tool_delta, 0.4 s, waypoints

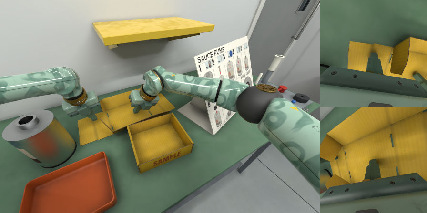R -110 396 424, -48 86 18, 81 35 47, 0. L -287 398 381, 3 98 19, 87 -12 48, 0. Base. Camera 413, 0 66 75, 100 0 0

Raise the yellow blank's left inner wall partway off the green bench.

R508498512497500507500 L524499512499498508501 B500500500
